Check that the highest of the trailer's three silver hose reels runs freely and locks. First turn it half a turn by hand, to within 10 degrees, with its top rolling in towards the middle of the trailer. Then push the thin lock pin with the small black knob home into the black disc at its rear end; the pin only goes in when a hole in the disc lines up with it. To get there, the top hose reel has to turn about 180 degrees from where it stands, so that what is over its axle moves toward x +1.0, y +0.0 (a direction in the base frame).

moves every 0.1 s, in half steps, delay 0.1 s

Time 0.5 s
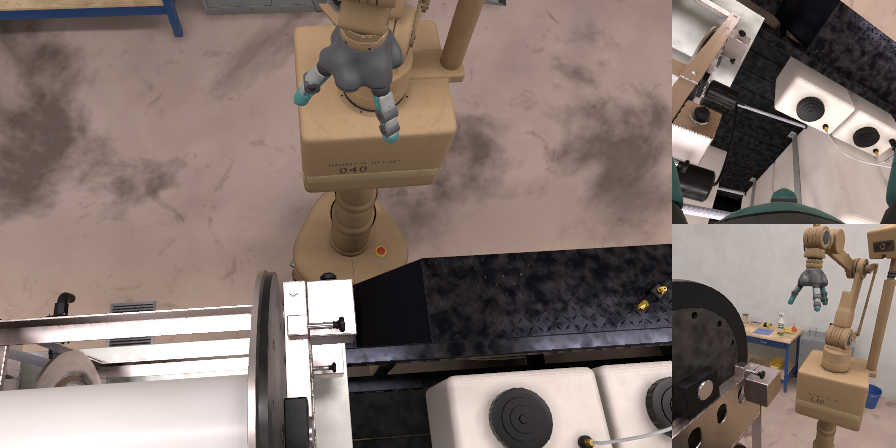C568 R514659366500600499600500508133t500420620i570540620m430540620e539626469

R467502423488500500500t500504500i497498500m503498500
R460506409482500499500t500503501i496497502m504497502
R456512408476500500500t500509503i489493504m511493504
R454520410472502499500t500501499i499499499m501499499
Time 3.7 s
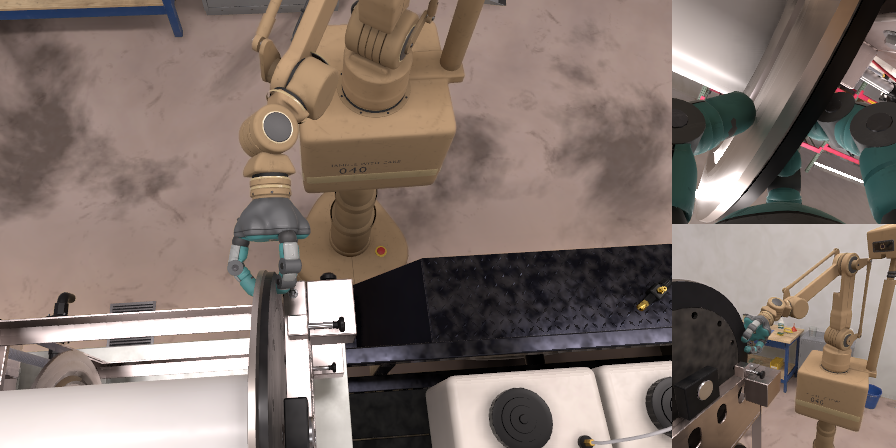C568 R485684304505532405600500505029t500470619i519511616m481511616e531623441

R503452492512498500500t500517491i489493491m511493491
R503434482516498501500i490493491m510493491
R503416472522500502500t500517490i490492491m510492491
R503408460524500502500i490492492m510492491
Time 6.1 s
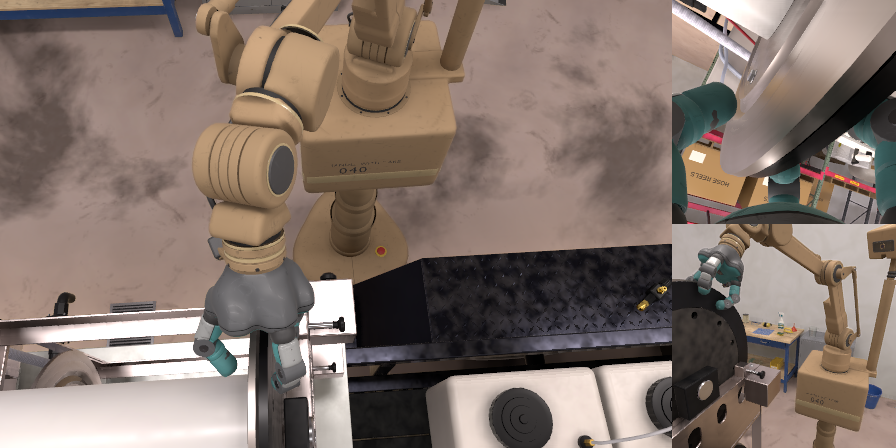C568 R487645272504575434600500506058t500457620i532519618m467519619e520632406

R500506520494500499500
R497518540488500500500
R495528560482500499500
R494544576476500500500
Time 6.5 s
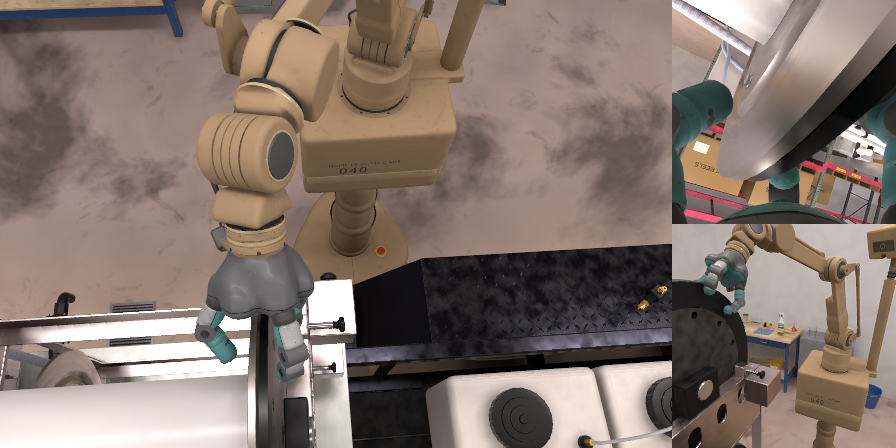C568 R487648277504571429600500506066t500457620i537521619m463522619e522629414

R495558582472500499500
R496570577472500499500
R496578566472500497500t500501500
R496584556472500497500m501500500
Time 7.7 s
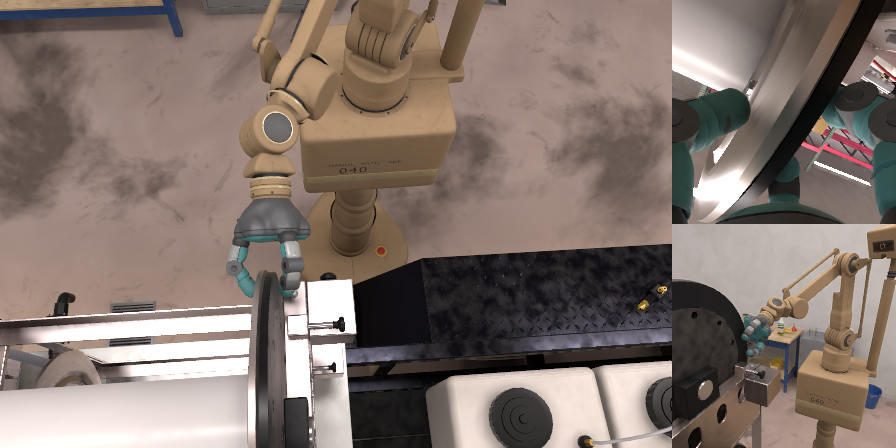C568 R485685304505531405600500505045t500468620i529517620m471517620e530623440

Rt500501499i491495499m509495499
Rt500506496i494497496m506497496
Rt500512491i487492489m512493489
Rt500520487i483490484m516490484
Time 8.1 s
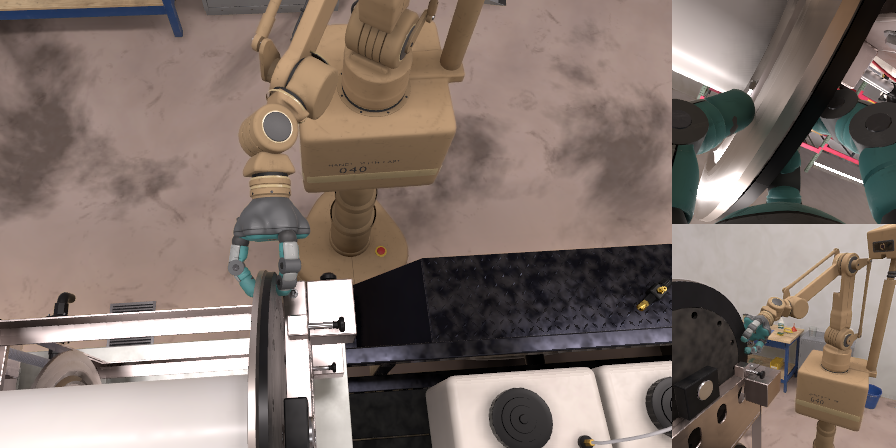C568 R485684304505531405600501505032t500470620i522512619m479512619e530623440

R502492500i486491487m514492488
R502482500504500499500t500517490i487492489m512492490
R501466494508500499500i488492490m511493491
R502450490514500501500i488492490m511492491
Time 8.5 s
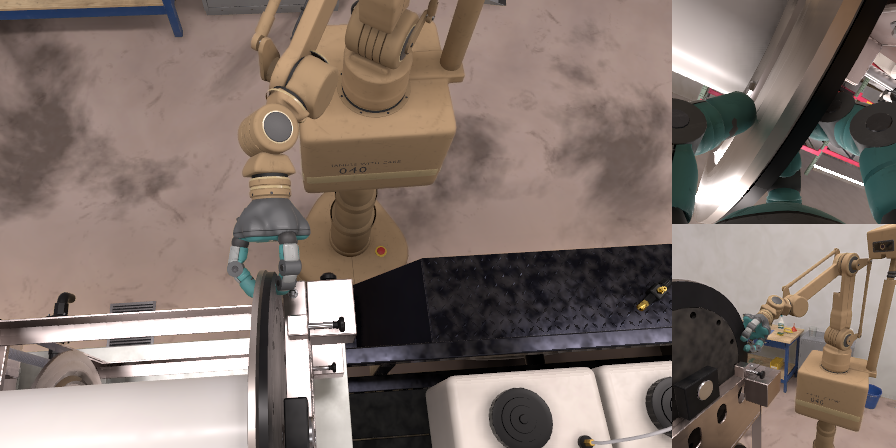C568 R485683304505534406600500505029t500470619i519511617m481511616e530623440

R502432480518498501500i489492491m511492491
R503414470522498502500t500518489i489492491m510492491
R504408458524500502500i490492491m510492491
R504412448524500502500i491492491m509492491
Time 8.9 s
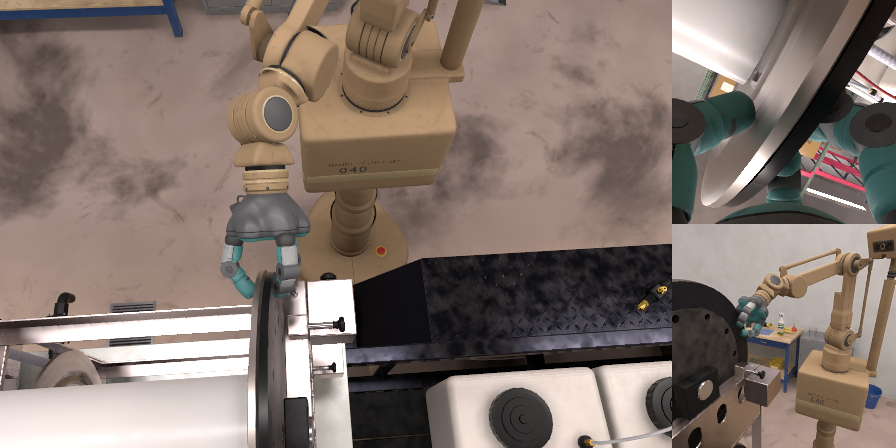C568 R486666298505550414600500506028t500470619i519511616m482511616e531623441

R503420440524500502500i491492492m508492492
R504426432524500502500t500519489i492492493m508492492
R503436427522500502500i493492494m507492493
R503446427520500502500i493492494m507492493
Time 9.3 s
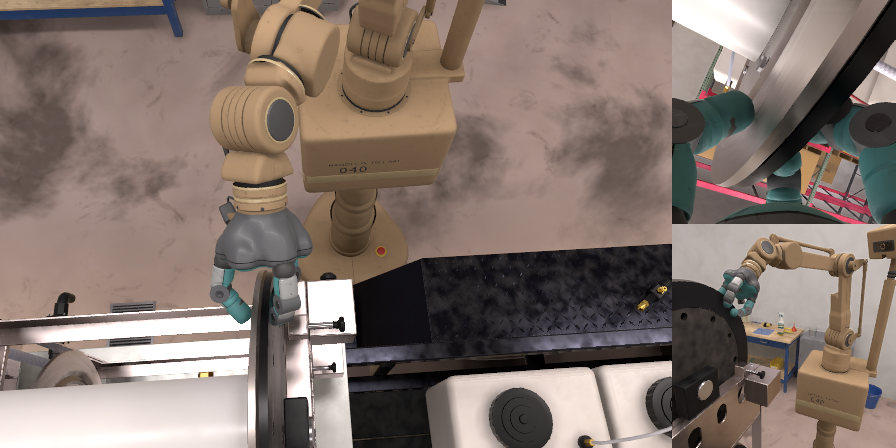C568 R487653286504565424600500505027t500469620i518510615m482510616e527624430

R503460438516500501500i494491494m507491493
R502472447512500502500t500520488i494491494m506491493
R501482464508500501500i495491495m506491493
R501494474t500517490i495493496m506492494
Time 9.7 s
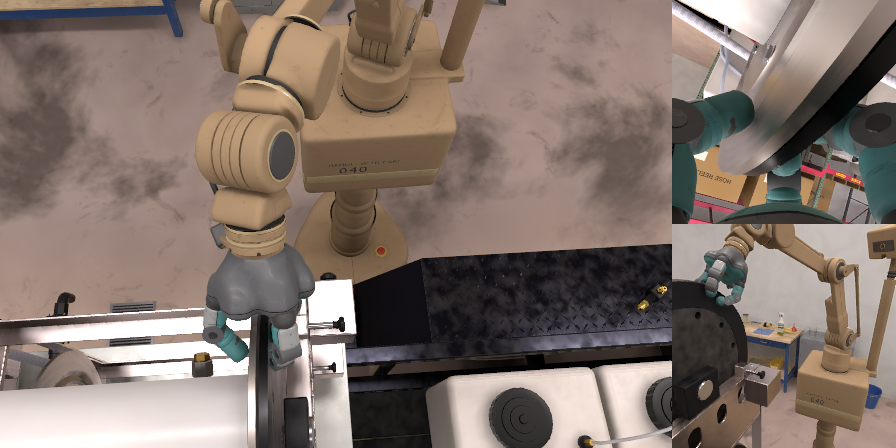C568 R487645274504575434600500505027t500469620i518510615m482510616e520631408

R499500484498498502500t500508497i498497499m502497498
R499502492t500499500i501500500m499500500
hold
Ri501501500m499501500
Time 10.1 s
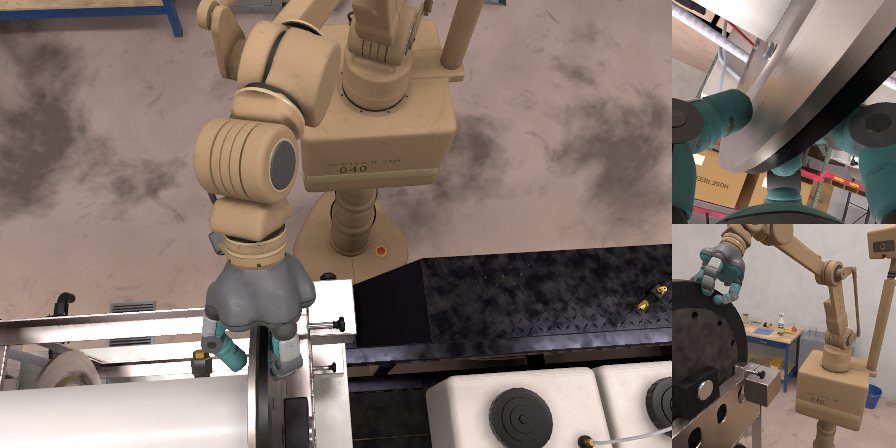C568 R488644273504575434600500506029t500468620i518510615m482511616e520633406

R497502493498500500500t500500499i501501500m498501500
Rt500498499i502501500m497502500
R498502498t500494500i508504502m491505502
Rt500490500i515509503m484509503
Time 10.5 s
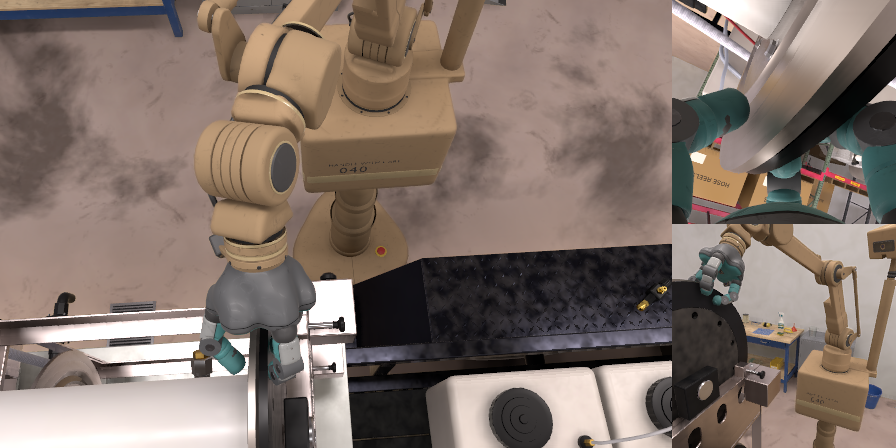C568 R488644272503575434600500505033t500466619i520512615m480511616e520632406

Rt500490500i520511504m480512503
R499502504498500500500t500494500i513508503m487508502
R499506514496500499500t500498500m493504501
R498512530492500501500i502501501
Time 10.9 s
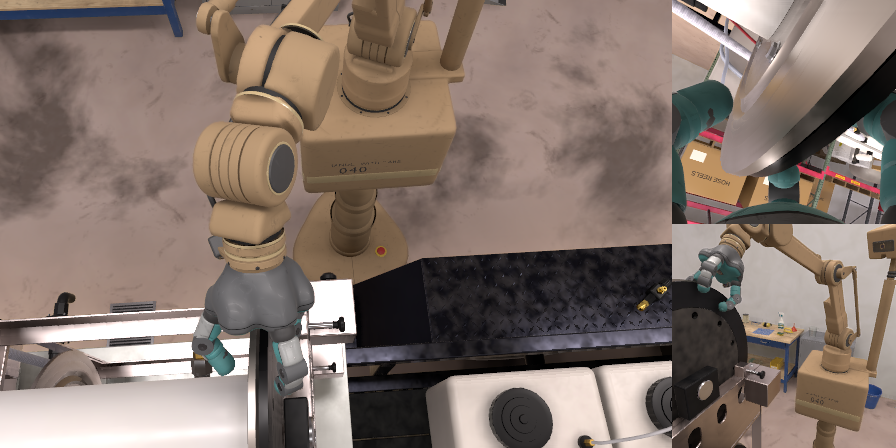C568 R487645272504574433600500505064t500456620i536521619m463521619e520632407

R497522550484500499500
R496536568478500498500
R495552580474500497500
R495566580472500499500
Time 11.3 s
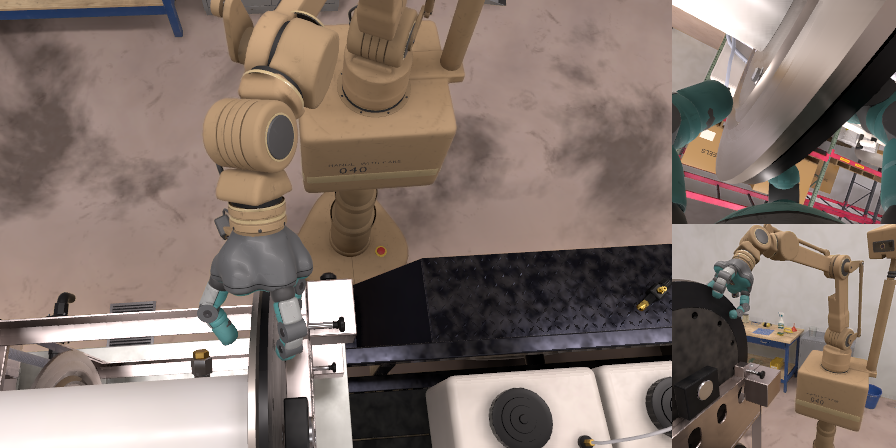C568 R487651283504565424600500505066t500456620i537522620m462522619e524626422

R495576572472500499500
R495582562472500499500t500503500i498499500m502499501
R496588552472500499500t500502499i497498499m502499500
R496588542474500497500t500507498i491495497m508496498
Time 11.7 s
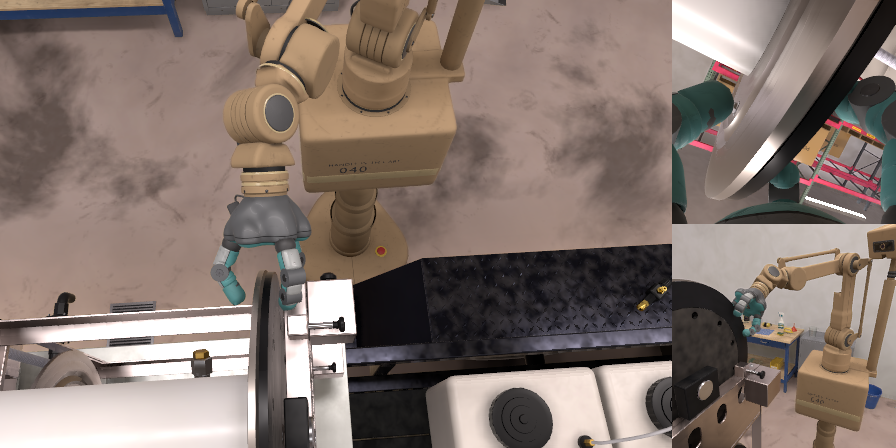C568 R486668298505547412600500505064t500458620i537521620m463521620e531623440

R497578530478500498500t500502500i498499500m502499500
R497562518482500499500t500504501i497498501m503498501
R500544510490500500500t500506501i496498501m504498501
R499526506496500499500t500509500i492496500m508496500
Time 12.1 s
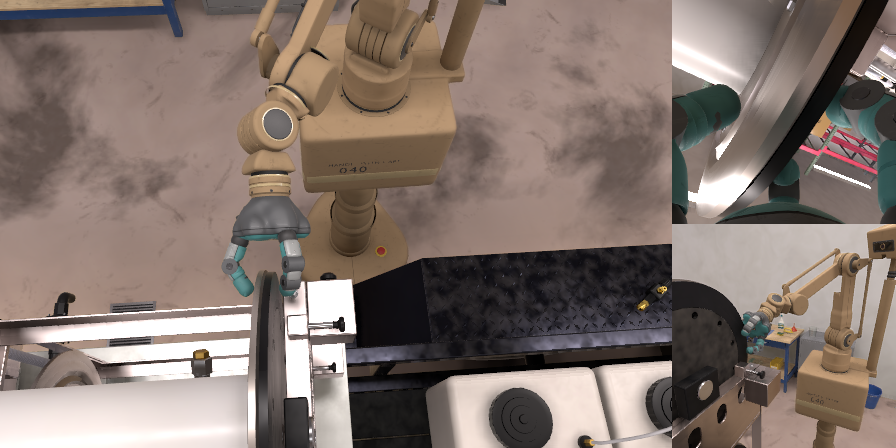C568 R486684304505531405600500505054t500463620i532518620m467519620e530623440

Rt500511500i490494500m510494500
R500502500t500512500i490494500m511494500
Rt500503500i490494500m511494500
Rt500504497i495497496m505497496
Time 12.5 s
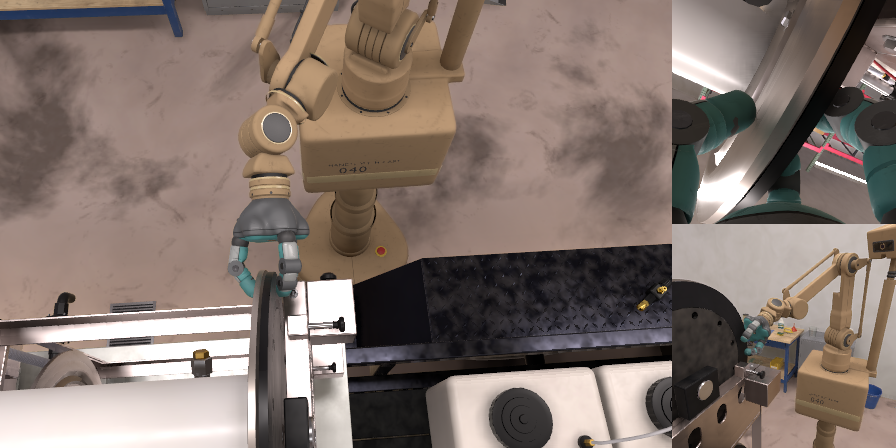C568 R485685305505531405600500505035t500471621i524514621m476514621e530623439

Rt500510492i488493489m512493489
Rt500518488i483490483m517490483
R500496500i486491487m514492488
R502488502502500500500i488492490m511493491
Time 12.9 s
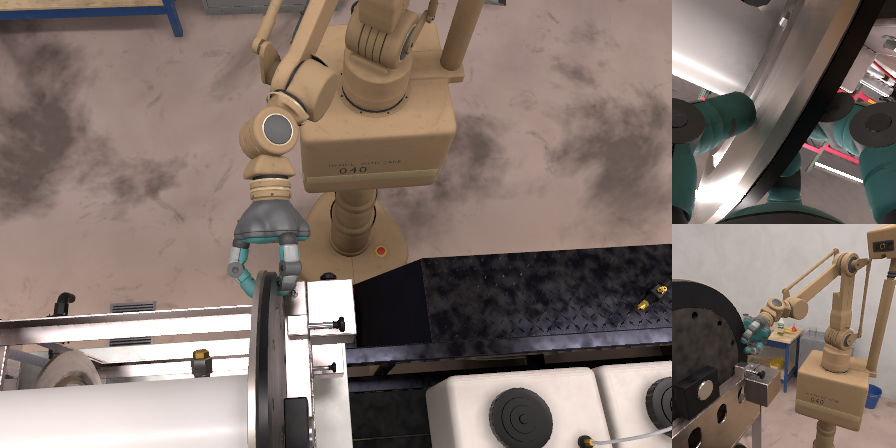C568 R485685304505531405600500505029t500470619i519511616m481511616e530623439

R500474498506500501500t500517490m511493491
R501456492510498502500i489492490m510493491
R501438486514498501500i489492490m510493491
R503424474520500502500i487492489m513493489
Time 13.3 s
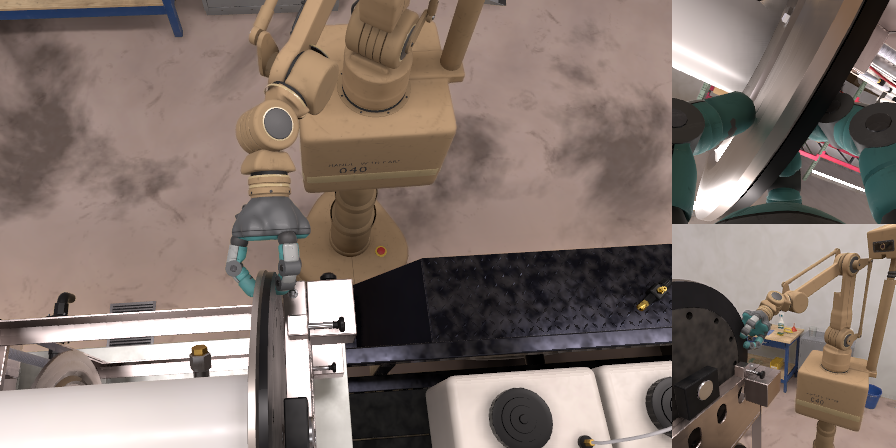C568 R486678302505539408600500506028t500470619i519511616m481511616e531623442

R503414462524500502500
R503412452526500503500
R503416442524500502500
R503422431524500502500i489493491m511494490
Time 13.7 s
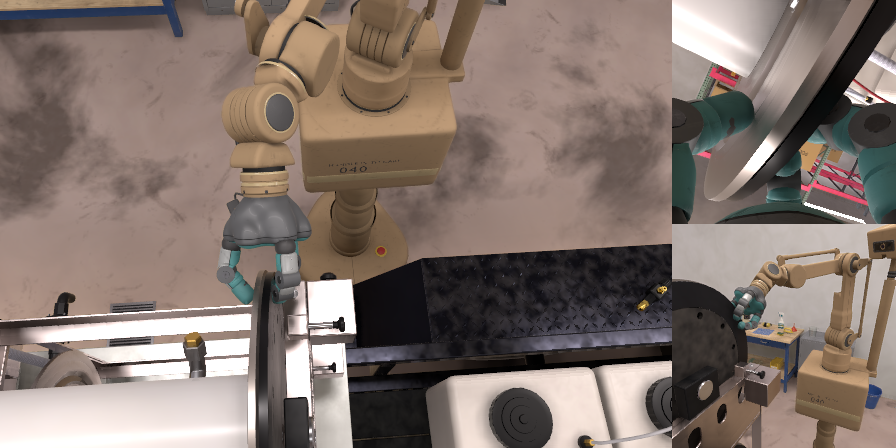C568 R486663295504554416600500505027t500469619i518510615m482510616e530623440

R503430427524500502500
R502442423522500502500
R503454427518498501500i491494493m509494492
R501466437514498501500
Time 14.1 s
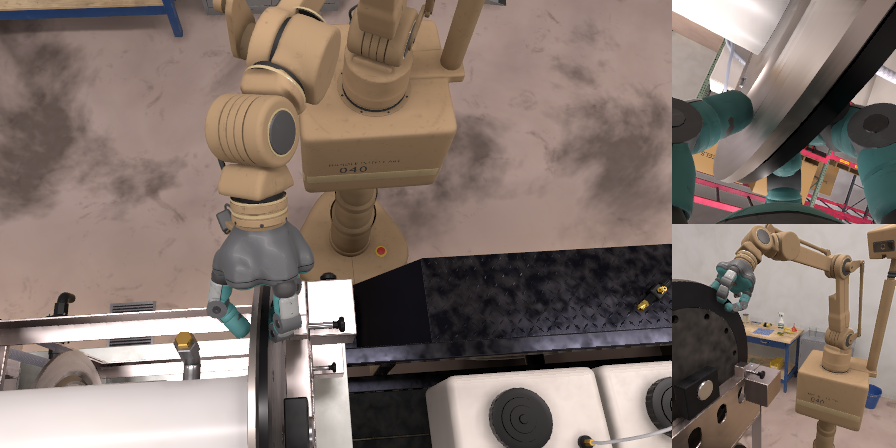C568 R487648280504571429600500505026t500469619i517510614m483510615e523627418

R501478451510500502500
R500488465506500503500
R498494477502500502500i492494494m509494492
Ri492494494m508494492
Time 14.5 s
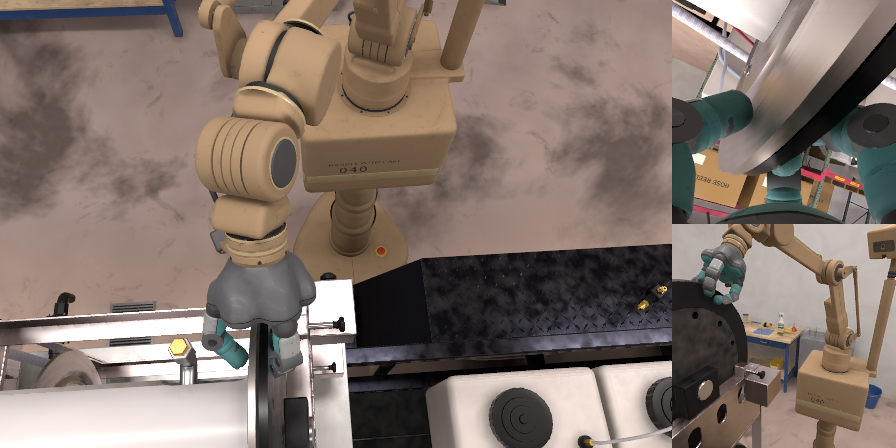C568 R488645273504576435600500505026t500468619i517510614m483510615e520632408

Rt500519489i492494494m508493492
Ri492494494m508493492
Ri493493494m508493492
Rt500512494i495496496m505496495
Rt500502499i499499499m501499499
R497502495t500499500i501500500m499500500
hold
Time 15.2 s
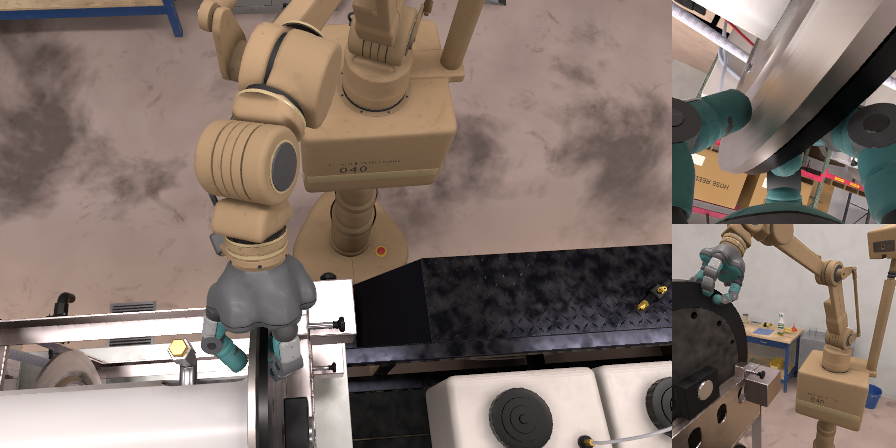C568 R488645273503575434600500505027t500467620i517510614m483510615e520632406

R496502497t500500499i501501500m499501500
R496504499t500499499i502501500m498501500
R497502504498500500500t500496500i504503501m495503501
R495500513t500492500i514508504m486508503
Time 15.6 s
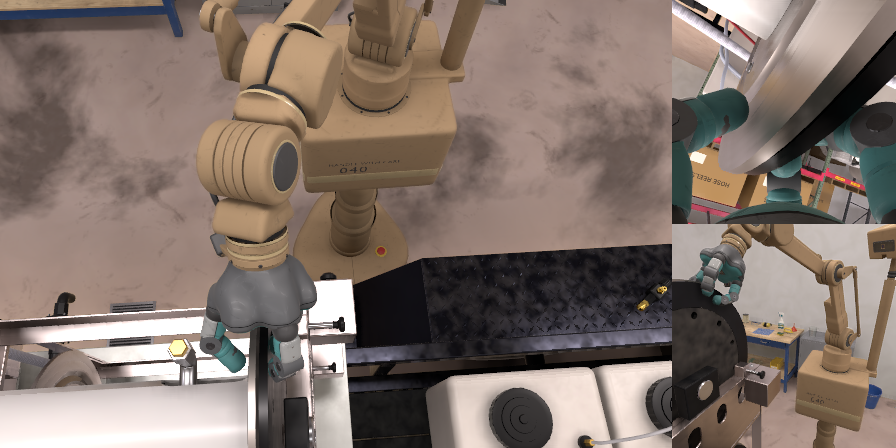C568 R488645273503575434600501505030t500466619i518510614m482510615e520632407

R496498532t500489500i521512504m479512503
R497496558498502500500t500492500i523513504m479512503
R504498578500510502500t500497500i512507502m489506502
R516504588499522506500i504502501m496502501
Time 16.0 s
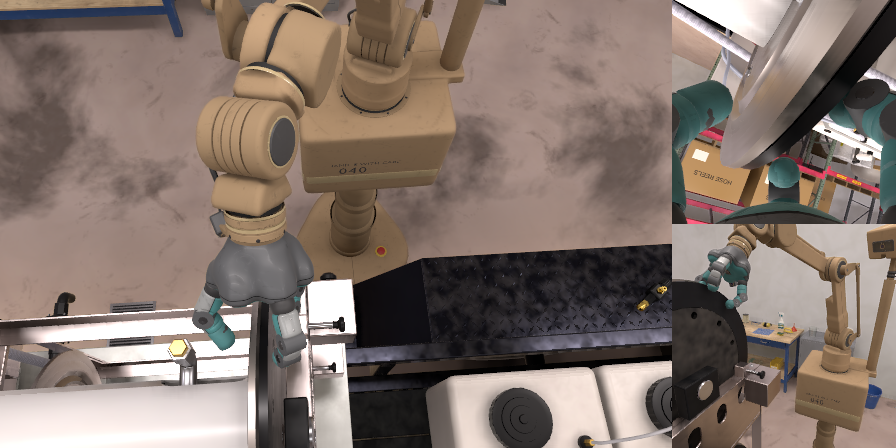C568 R487645283501574433600501502067t500456619i539522619m462522619e524627419

R528512582498530510500
R538520568498534510500
R544528551500536510500
R546532537500536510500
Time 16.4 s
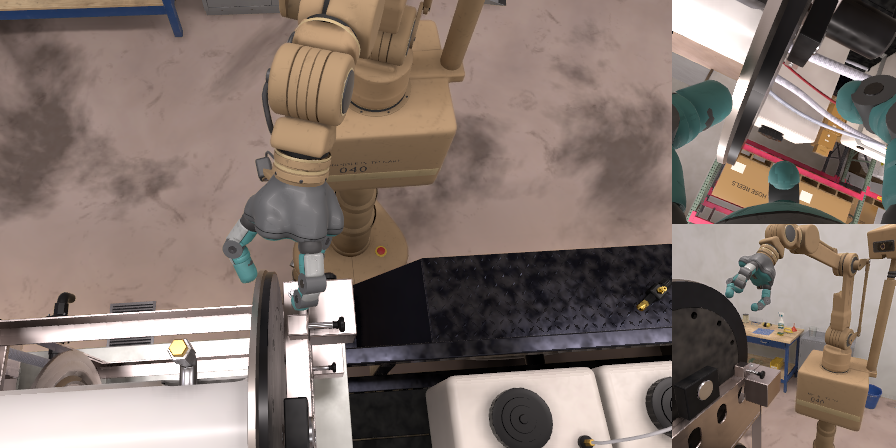C568 R493648297483573433598506482067t500456619i538522619m462522619e530623435

R548536527500536510500
R549540519498536510500
R550544513498536510500
R550548505498536510500
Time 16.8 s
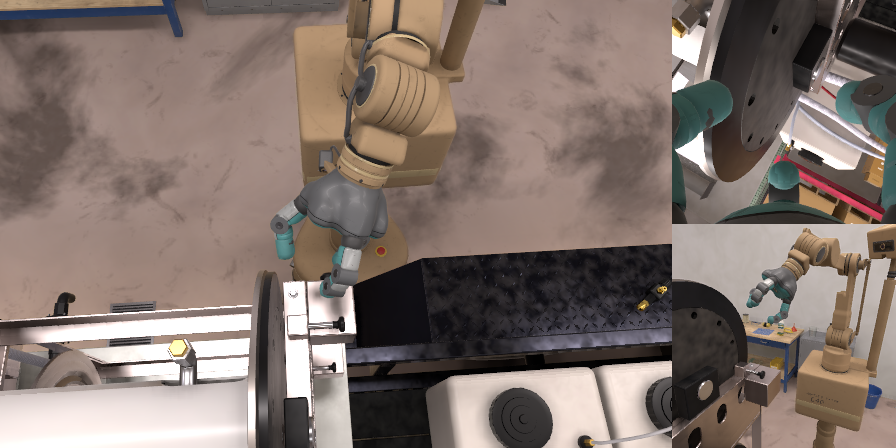C568 R503656303461570440589513457067t500456619i538522619m462522619e533622443

R549554499498536510500
R547560490498536510500
R542564483498536510500
R537572474499536508500
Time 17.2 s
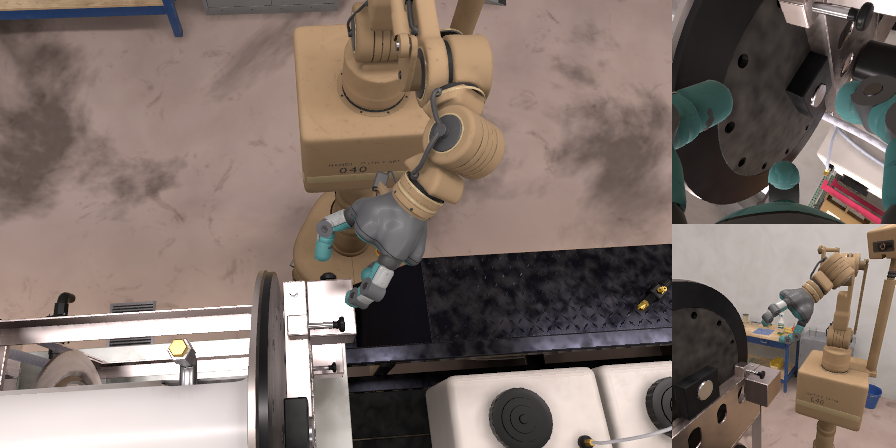C568 R513668302441565452574518435066t500456619i538522619m462522619e534623438

R524578468499534508500
R503580462501530508500
R482568464501522506500
R468544476
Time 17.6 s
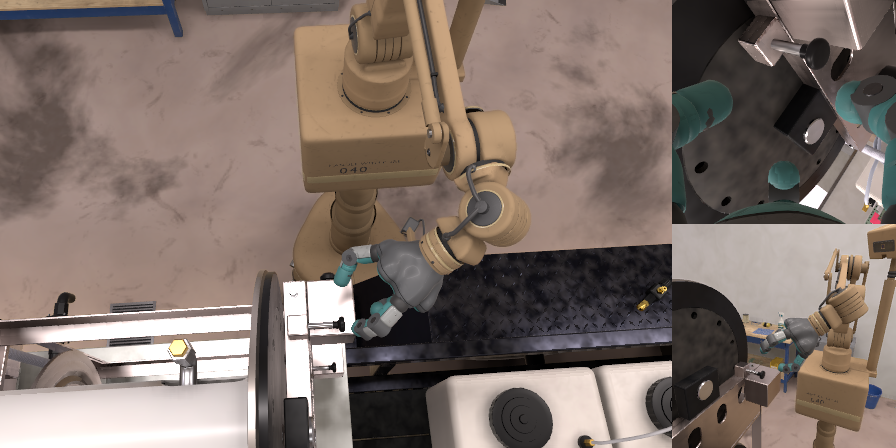C568 R516685294427560468554522419066t500456619i538522619m462522619e538628416

R463522489500504500500
R467506500
R475500502
R482500499
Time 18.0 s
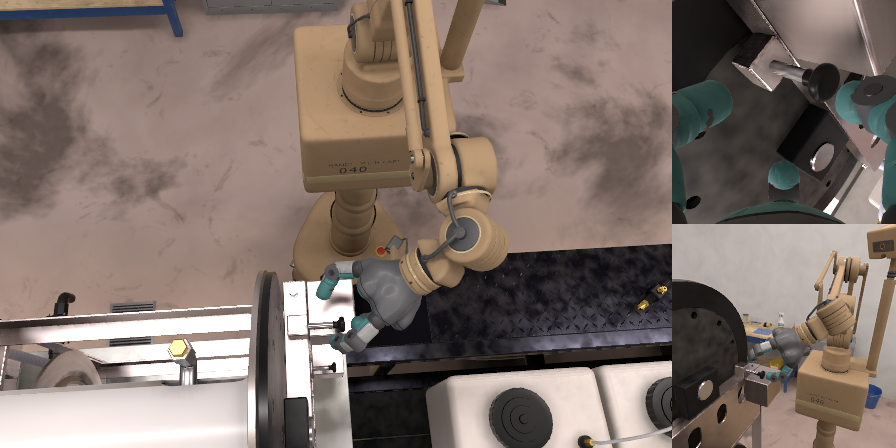C568 R510688293426560469553522418066t500456619i538522619m462522619e537628413

R484500497
R484498499
R482498501
R480500500
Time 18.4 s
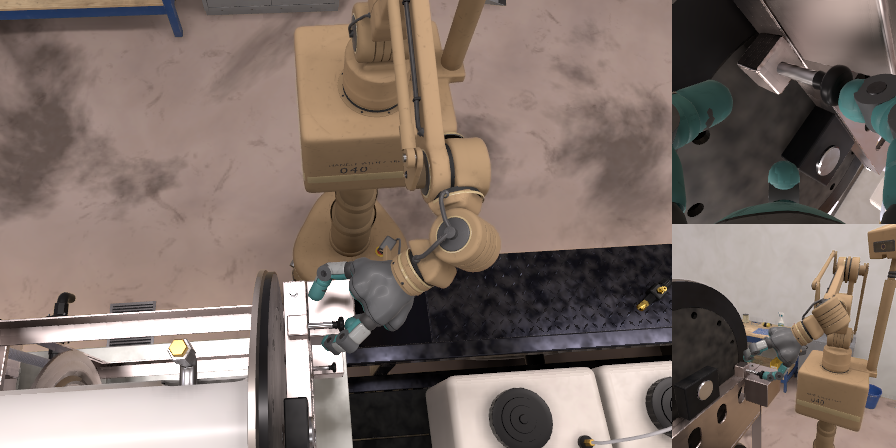C568 R507688292427560469553522418068t500456619i540523619m462522619e537628413

R480500498i497499500
R486500499i499499500
R490498500
R490498500
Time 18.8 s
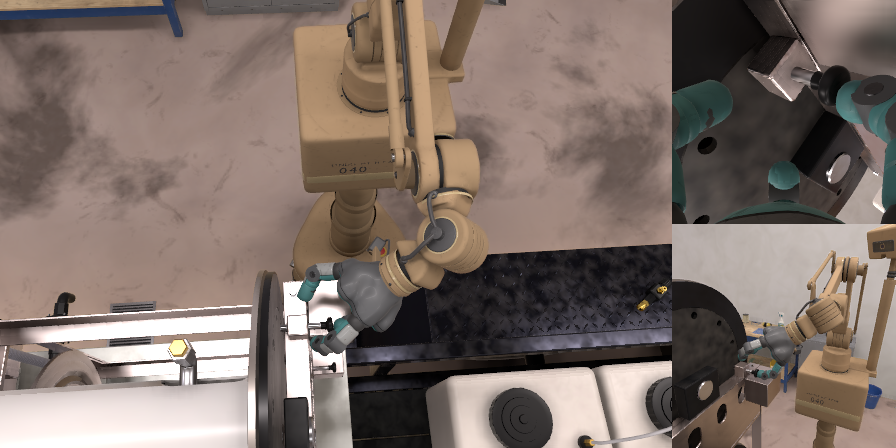C568 R504689292426560469553522418067t500456619i538522619m462522619e536628413

R488500500
R488500500
R488500500i497498500
R488502500
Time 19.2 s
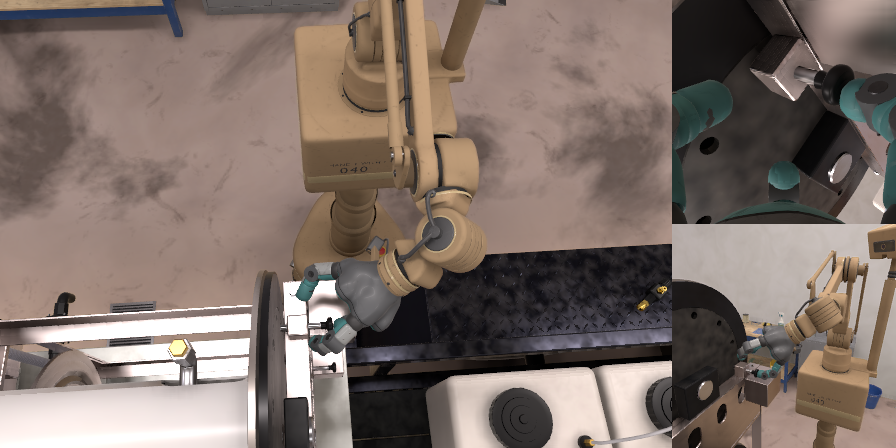C568 R503688292427561469553522418068t500456619i540523619m462522619e535628413

hold
Ri495497500
Ri494497500
R492500501
R502498502i493496500
R517490505
R543476510i493496499
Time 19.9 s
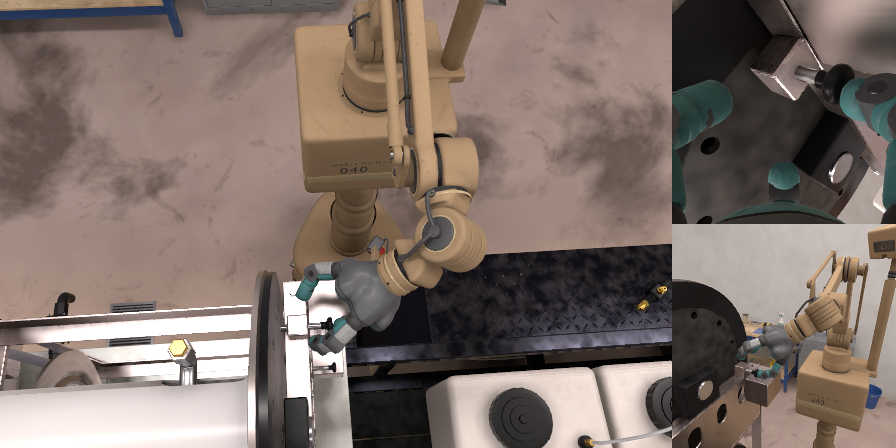C568 R503688292427561469553522418068t500456619i540523620m462522619e536628414

R564458518t500497500i501500500m497502500
R570442527t500493500i508505500m494503500
R563436532t500490500i512507500m491505500
R549440529t500488500i513508500m490506500
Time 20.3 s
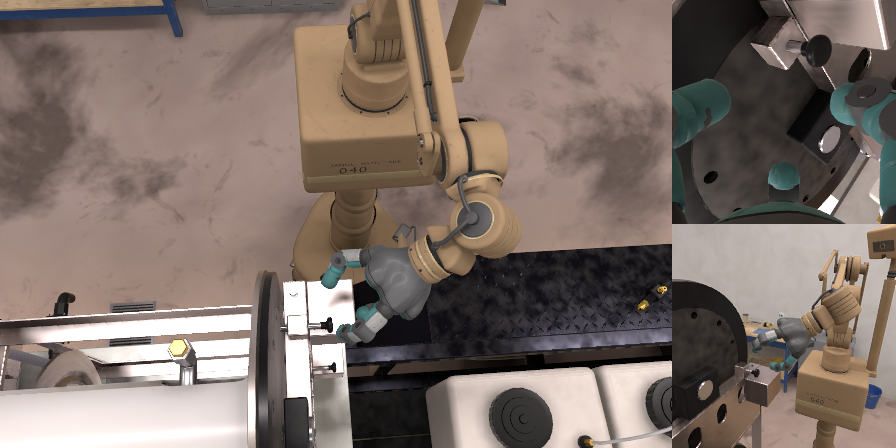C568 R515680295426560469553522418069t500454619i537521620m460523619e538627418

R534450523t500488500i513507500m489506500
R522466514t500488500i512507500m489506500
R513480508t500488500i512507500m489506500
Rt500488500i511507500m489506500
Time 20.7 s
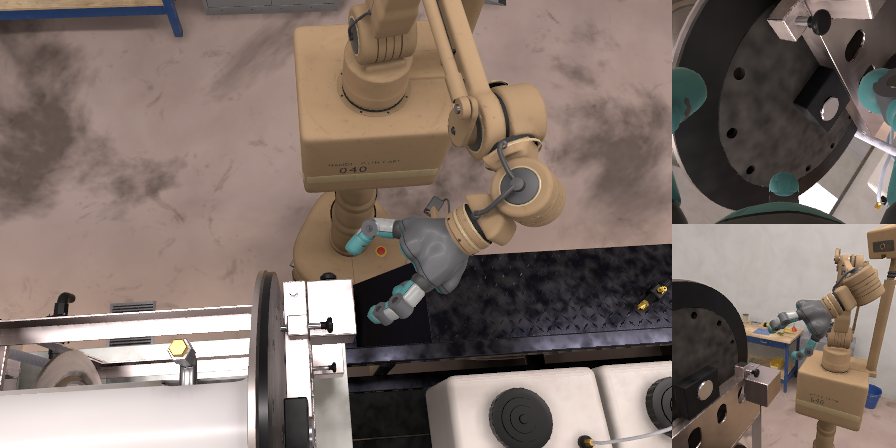C568 R523670300426560469553522418097t500440620i551529620m449529619e539625423

Rt500488500i511506499m489506500
Rt500488500i511506499m489506500
R500498500i509505500m490506500
Rt500494500
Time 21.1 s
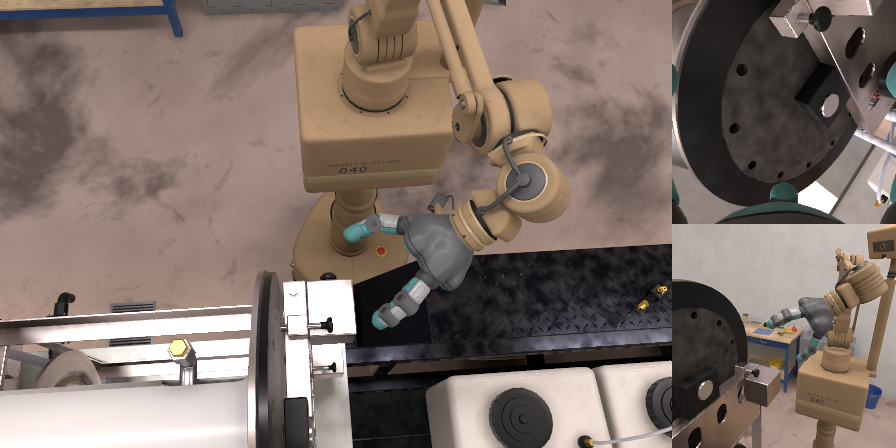C568 R524669301426560469553522418131t500424620i565538620m435538620e539625423

hold
hold
hold
hold
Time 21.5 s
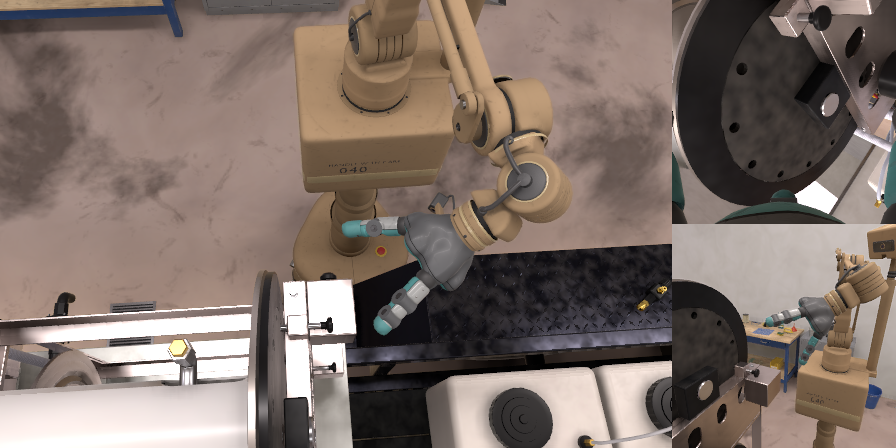C568 R524668301426560469553522418133t500419620i570540620m430541619e539625423

hold
hold
hold
hold
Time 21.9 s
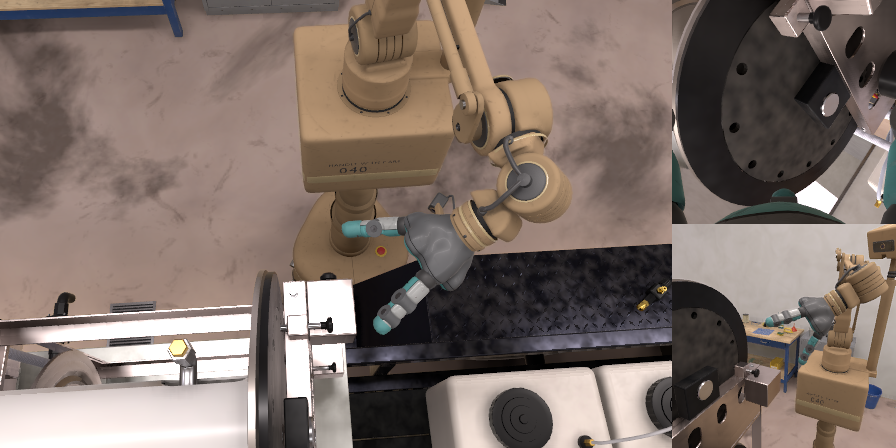C568 R524668301426560469553522418133t500419620i569540620m430540620e539625423

hold
hold
hold
hold
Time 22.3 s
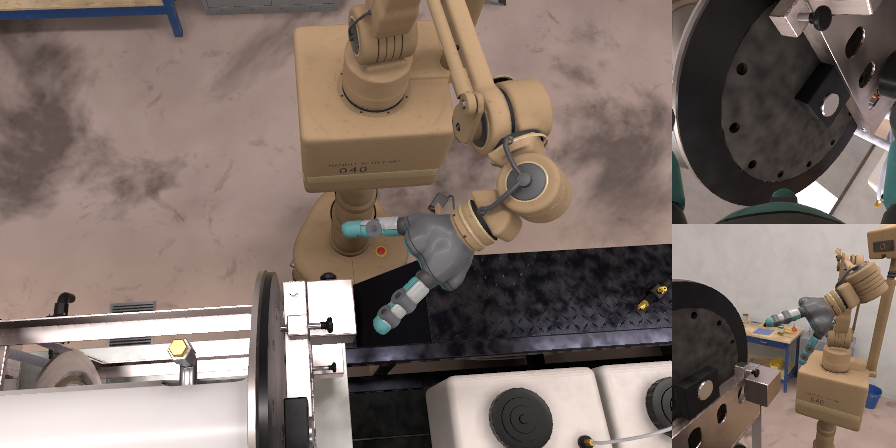C568 R524668301426560469553522418133t500420620i569540620m430540620e539625423

done
